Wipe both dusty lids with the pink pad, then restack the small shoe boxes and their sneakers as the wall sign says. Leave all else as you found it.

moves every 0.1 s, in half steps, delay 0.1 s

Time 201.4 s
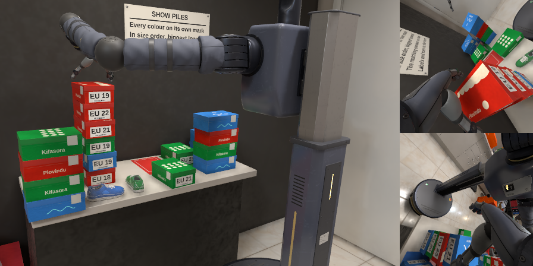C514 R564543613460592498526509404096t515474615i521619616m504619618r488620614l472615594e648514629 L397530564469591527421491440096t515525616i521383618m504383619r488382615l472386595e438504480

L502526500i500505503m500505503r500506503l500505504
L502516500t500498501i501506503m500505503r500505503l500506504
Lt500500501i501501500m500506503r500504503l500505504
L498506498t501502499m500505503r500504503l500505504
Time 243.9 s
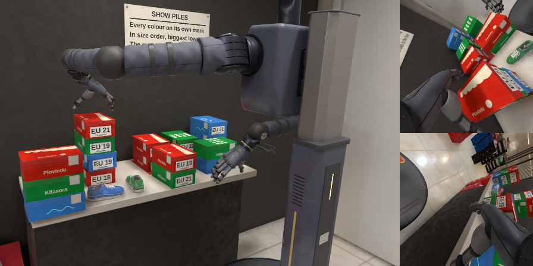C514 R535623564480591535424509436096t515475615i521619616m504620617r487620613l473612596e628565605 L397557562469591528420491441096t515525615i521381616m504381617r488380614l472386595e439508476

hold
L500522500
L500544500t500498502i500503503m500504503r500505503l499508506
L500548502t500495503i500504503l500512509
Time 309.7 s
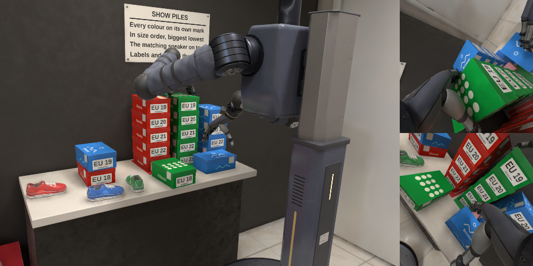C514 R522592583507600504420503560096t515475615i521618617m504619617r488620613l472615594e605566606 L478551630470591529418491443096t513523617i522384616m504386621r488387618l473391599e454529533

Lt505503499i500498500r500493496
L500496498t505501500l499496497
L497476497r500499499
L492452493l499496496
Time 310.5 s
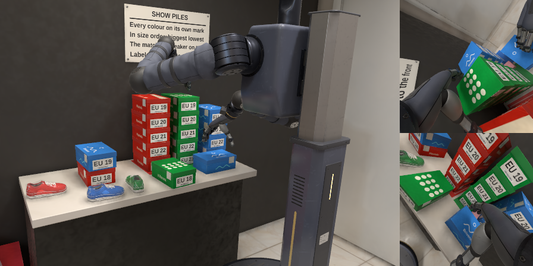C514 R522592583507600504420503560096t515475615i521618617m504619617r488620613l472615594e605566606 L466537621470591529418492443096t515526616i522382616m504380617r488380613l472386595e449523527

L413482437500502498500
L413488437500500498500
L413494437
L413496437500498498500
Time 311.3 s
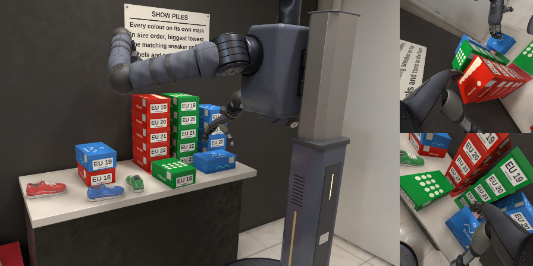C514 R522592583507600504420503560096t515475615i521618617m504619617r488620613l472615594e605566606 L428536592472591529419494442096t515525616i522382616m504380617r488380613l472386595e440521500

L423532435498496500500
L429550437498496500500
L439564444498496502500
L446576450498496502500
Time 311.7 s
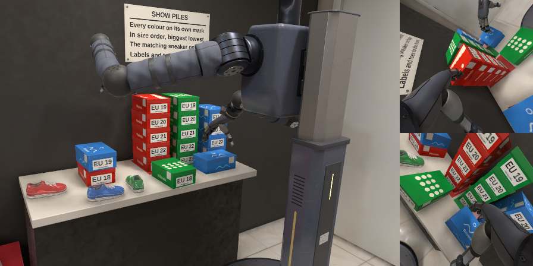C514 R522592583507600504420503560096t515475615i521618617m504619617r488620613l472615594e605566606 L414546580471591528421493440096t515525616i522382616m504380617r488380613l472386595e440523488

L452584457
L457590460
L463594463500498502500
L466596466
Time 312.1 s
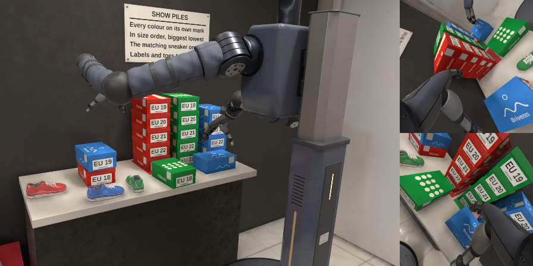C514 R522592583507600504420503560096t515475615i521618617m504619617r488620613l472615594e605566606 L404566570470591527422492438096t515525616i522382616m504380617r488380613l472386595e443528482

L469596470498500502500e509520494
L474594473498500502500
L479578480
L487556486
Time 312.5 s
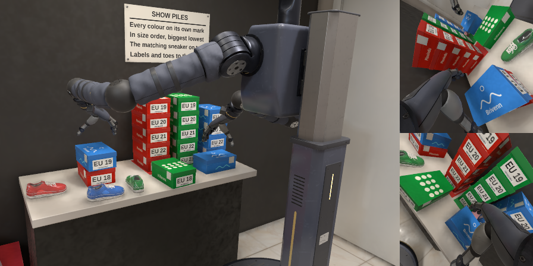C514 R522592583507600504420503560096t515475615i521618617m504619617r488620613l472615594e605566606 L398586564469591527422491438096t515525616i522382616m504380617r488380613l472386595e445533482

L494526493
hold
L500498500
hold
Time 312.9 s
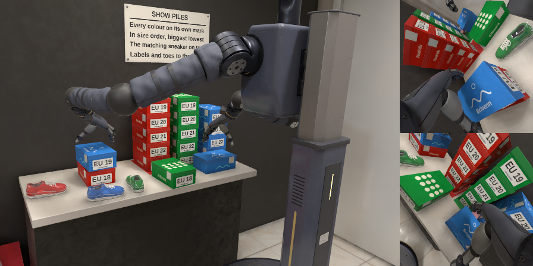C514 R522592583507600504420503560096t515475615i521618617m504619617r488620613l472615594e605566606 L397589563468591527422491438096t515525616i522382616m504380617r488380613l472386595e445534482

L500504500
L502522500
L502540500t500498501i499504503m500504503r500504503l500504503
L500544500t500494503i499505503m500505503r500505503l500505504
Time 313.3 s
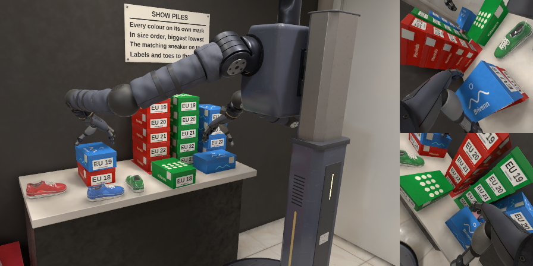C514 R522592583507600504420503560096t515475615i521618617m504619617r488620613l472615594e605566606 L397594563468591527422491438096t515525616i521382617m504381618r488381614l472387596e446536484

L500538500i500505504m500505504r500505503l499506504
L500526500i500505503m500505503r500505503l499508505
L500516500t500498501m500505503r500504503
L500510500t500502499i500501500m500506503r500504503l500505503
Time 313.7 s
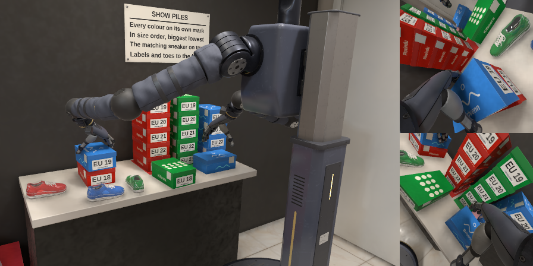C514 R522592583507600504420503560096t515475615i521618617m504619617r488620613l472615594e605565606 L397600563468591527422491438096t514521618i521387620m504388622r488387618l473400605e447538486

Lt501503499m500505503r500505503l500505503
Lt501502499m500505502r500506502l500505502
L500502498m500505501r500506501
Lt500497501i500502501m499500500r500503501l499493496
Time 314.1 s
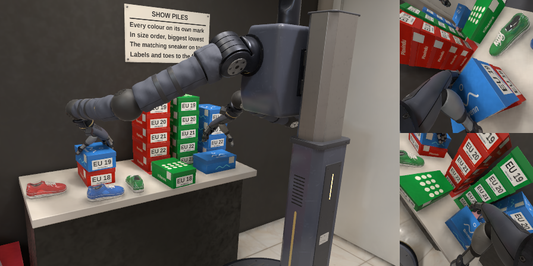C514 R522592583507600504420503560096t515475615i521618617m504619617r488620613l472615594e605566606 L397601563469591527422491438096t515524617i521386620m504393625r488394621l473406607e447539486

Lt500488504i500505502m500501500r500502501l499491496
L498498500t500482506i500508503m500503501r500502501
L500490500t500480506i500510504m500507501r500504501
L503476503t500484504i500510503m500508501r500504501
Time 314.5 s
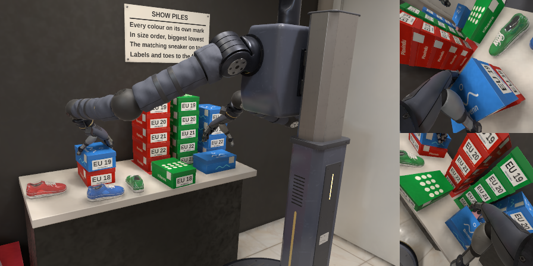C514 R522592583508600504420503560096t515475615i521618617m504619617r488620613l472615594e605566606 L397600563468591527422491438096t516516620i521388620m504392625r488393621l472397603e447538485

L506448509t499486503
L509422514t497487502i500510503
L514406517t496488502m501509501
L519398521e485464489
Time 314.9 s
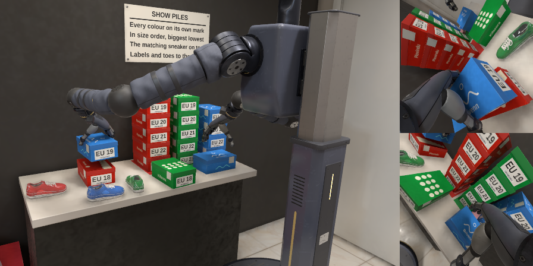C514 R522592583508600504420503560096t515475615i521618617m504619617r488620613l472615594e605566606 L399585566468591527422491438096t517514621i521389620m504392624r488392621l472397603e445534483

L521396522t495489502e484462493
L522398526e486466503
L527400529
L531402532
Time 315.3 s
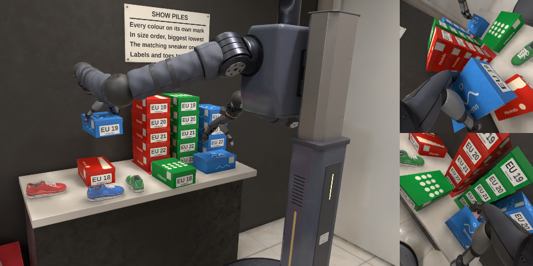C514 R522592583508600504420503560096t515475615i521618617m504619617r488620613l472615594e605566606 L404562572468591527422491438096t515515621i521389620m505392624r488392621l472397603e442526483

L538406535t496490502m500510502r501506502
L543410538
L550416542
L557422545
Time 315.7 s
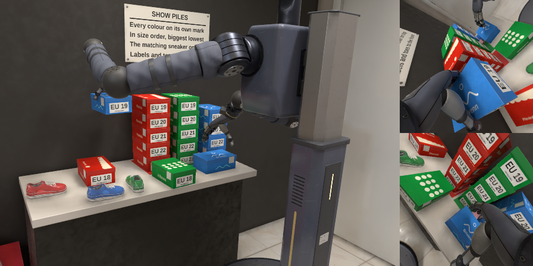C514 R522592583508600504420503560096t515475615i521618617m504619617r488620613l472615594e605566606 L413543580468591527422491438096t515515621i521390620m505392625r488392621l472397603e440521489

L563430548t496490502r500507502
L570438550
L575446553
L579456555e503486551
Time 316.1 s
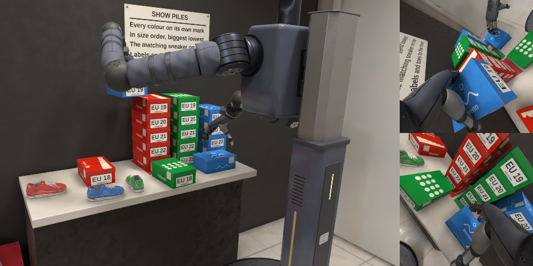C514 R522592583508600504420503560096t515475615i521618617m504619617r488620613l472615594e605566606 L428529591468591526422491438096t515516621i521390621m505392625r488393622l472397603e440518500

L584464556e505486550
L586470557
L586476557
L588482557
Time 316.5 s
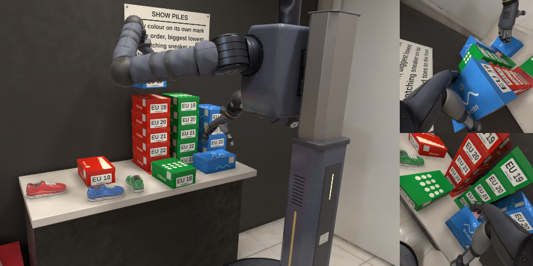C514 R522592583508600504420503560096t515475615i521618617m504619617r488620613l472615594e605566606 L450522606468591526422491438096t515516621i521390621m505392625r488393622l472397603e441516513

L588488557500502500500
L590490556
L590496556
L590498556
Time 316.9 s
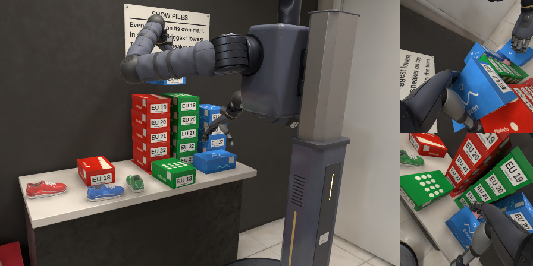C514 R522592583508600504420503560096t515475615i521618617m504619617r488620613l472615594e605566606 L467520617468591526422490439096t515516621i521390621m505392625r488393622l472397603e447515527

L588504557502502500500
L588508559
L586510559
L586514557e546492560
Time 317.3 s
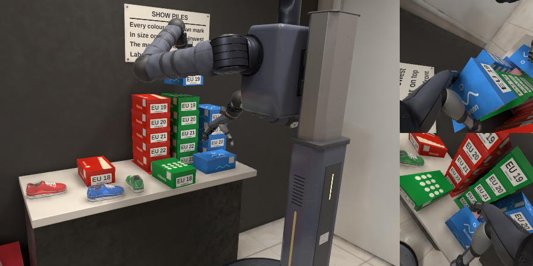C514 R522592583508600504420503560096t515475615i521618617m504619617r488620613l472615594e605566606 L487522631469591527421491439096t515516621i521390621m505392625r488393622l472397603e456514542

L586522557500502500500e549494557
L582528558e552502552
L576538557502502500500e553508548
L569550555t497490502m500511502r500508502
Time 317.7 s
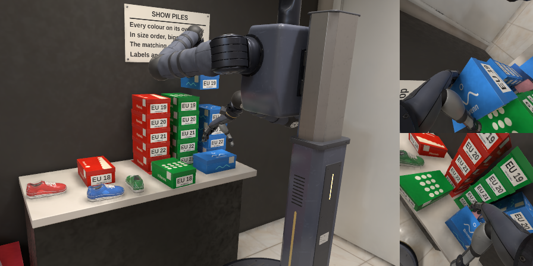C514 R522592583508600504420503560096t515475615i521618617m504619617r488620613l472615594e605566606 L505529644469591527420491440096t515516621i521390621m505392625r488393622l472397603e467514554

L558564551502504500500
L544574544
L524568528500502500500
L509552514500502500500
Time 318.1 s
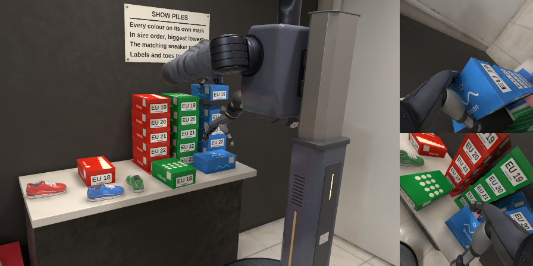C514 R522592583507600504420503560096t515475615i521618617m504619617r488620613l472615594e605566606 L515545654469591528419490442096t515516621i521390621m504392625r488393622l472397603e477519560

L501526504
L500508498
hold
hold
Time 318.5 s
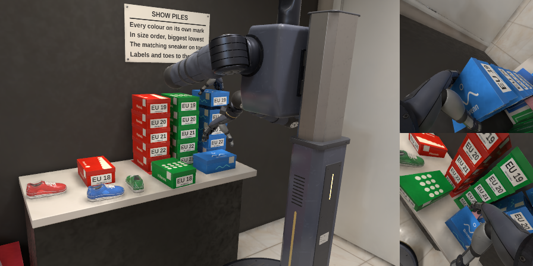C514 R522592583507600504420503560096t515475615i521618617m504619617r488620613l472615594e605566606 L515548654470591528419491442096t515516621i521390621m504392625r488393622l472397603e478521559

L498506498
L495516497500502500500t498492502i501506503m500508501r500506501
L495516497t499497501i500502501m500503501r500502501
L498508498t500501500i500500499m500499500r500499500l500499500
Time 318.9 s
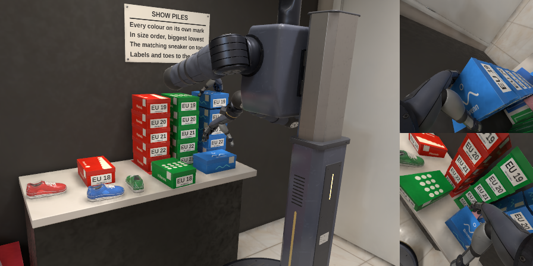C514 R522592583507600504420503560096t515475615i521618617m504619617r488620613l472615594e605566606 L514550654470591528419491443096t516517621i521389621m504392625r488393622l472397603e477523559

L500504500t499502499i500499499m500498499r500498499l500498499
L502504500t499503498i500497498m500497498r500497498l500497498
Lt499503497i500496497m500496497r500497498
Lt500506496i500491494m500490493r500489493l501491493
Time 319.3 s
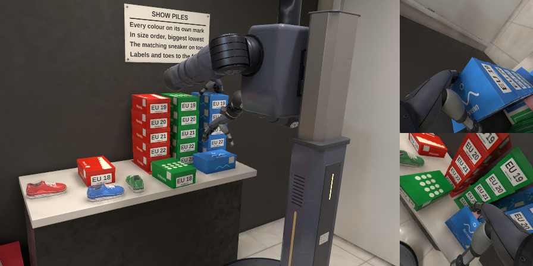C514 R522592583507600504420503560096t515475615i521618617m504619617r488620613l472615594e605566606 L514551654470591528419491443096t515521619i521386618m504388623r488389620l472396602e477523558

Lt497505497i500493496m500492494r500493495
Lt499503498i500497499r500494495
L500496500t501501499i500502502
L497476497t502500500
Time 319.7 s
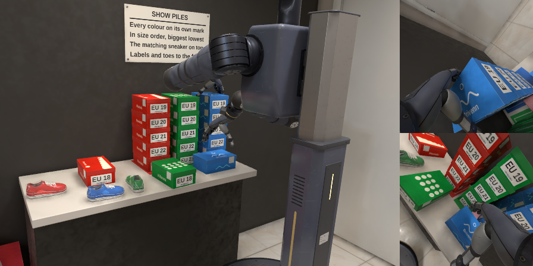C514 R522592583507600504420503560096t515475615i521618617m504619617r488620613l472615594e605566606 L514550654470591528419491443096t515526615i521381616m504380617r488381614l474390598e477523558

L496456491i500501501
L487446470500502500500
L477444448498504500500
L466456426498504500500
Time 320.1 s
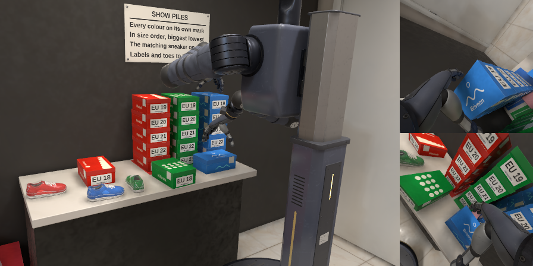C514 R522592583507600504420503560096t515475615i521618617m504619617r488620613l472615594e605566606 L511539645470591529417491444096t515525616i521381616m504380617r488381613l474390598e472520556

L458470411498504498500
L455484405496504499500e435506434
L455492405496504499500
L455500405498504498500
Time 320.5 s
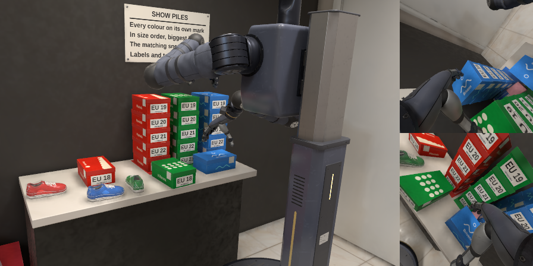C514 R522592583507600504420503560096t515475615i521618617m504619617r488620613l472615594e605565606 L502535627471592529416490447096t515525616i521381616m504380617r488381613l474390598e458521542

L453510406498504498500
L449516407496504499500
L448522409l499497497
L448526411497502497500
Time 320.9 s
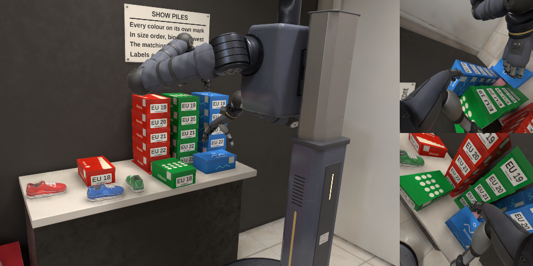C514 R522592583507600504420503560096t515475615i521618617m504619617r488620613l472615594e605565606 L491538606473592528414490449096t515525616i521381616m504380617r488381613l474390598e448526522

L447530413499502496500
L445536416
L445540418500500498500
L444544422
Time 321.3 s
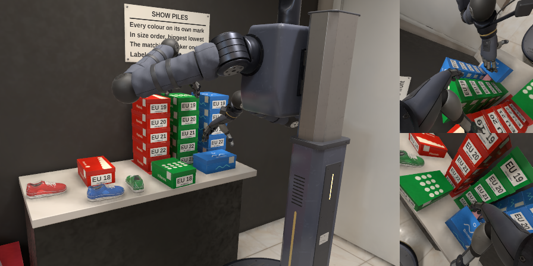C514 R522592583507600504420503560096t515475615i521618617m504619617r488620613l472615594e605565606 L479546587475592529414493450096t515525616i521381616m504380617r488381613l474390598e442529496

L441546427500500498500
L437550434
L434552439500500498500
L431554443500498498500
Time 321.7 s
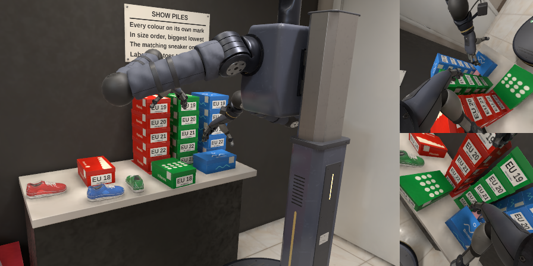C514 R522592583507600504420503560096t515475615i521618617m504619617r488620613l472615594e605565606 L464558570477593529414494450096t515525616i521381616m504380617r488381613l474390598e443525472

L428558450
L424558459502498500500
L421560468
L419560474500498502500
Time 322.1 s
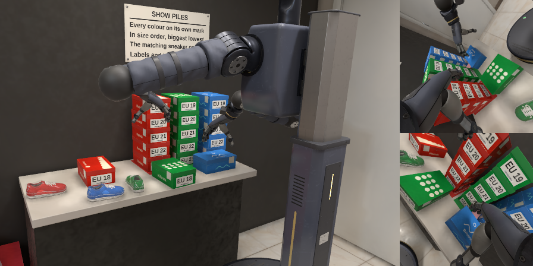C514 R522592583507600504420503560096t515475615i521618617m504619617r488620613l472615594e605565606 L449570562477593530414495449096t515525616i521381616m504380617r488381613l474389598e446520461

L418560479l499497497
L417560487500498502500
L415560494500496502500e500528520
L414560500501496504500e497530533
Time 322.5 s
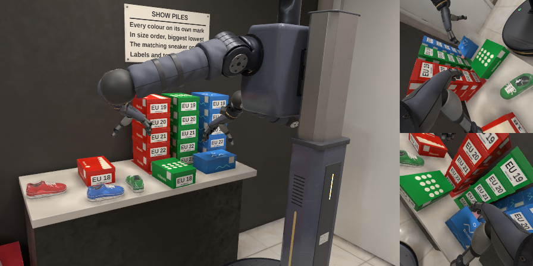C514 R522592583507600504420503560096t515475615i521618617m504619617r488620613l472615594e605566606 L427585559475592530416495446096t515525616i521381616m504380617r488381613l473389598e447525462

L415558504
L414556510499498504500
L413556515499498504500
L415554516501496504500
